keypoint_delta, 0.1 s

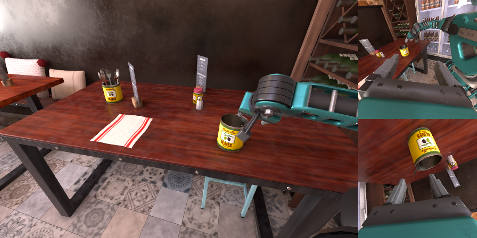R 236 261 437, 25 66 71, -88 -14 44, 61. L -268 113 133, 92 19 35, 28 32 -91, 94. Camera 1213, 0 53 85, 100 0 0

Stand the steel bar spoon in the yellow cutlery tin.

R495466488500499500500499501 L500500500
